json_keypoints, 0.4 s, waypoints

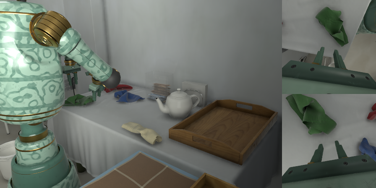R 432 81 52, 13 41 -90, 93 27 26, 39. L 382 253 125, 1 0 -100, -100 0 -1, 31. Base. Camera -338 -1048 495, 68 66 -31, 68 -73 -5
{"right": {"points": [416.1, 31.6, 159.8, 404.7, 73.3, 44.0, 459.5, 89.2, 59.4]}, "left": {"points": [381.0, 253.5, 245.1, 356.6, 253.1, 124.8, 407.7, 253.0, 125.3]}, "base": [0.0, 0.0, 0.000]}

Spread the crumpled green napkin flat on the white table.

{"right": {"points": [416.9, 36.3, 157.3, 406.0, 79.3, 42.0, 460.5, 95.3, 57.9]}, "left": {"points": [381.3, 253.8, 244.6, 356.9, 253.4, 124.4, 408.0, 253.3, 124.9]}, "base": [0.0, 0.1, 0.000]}
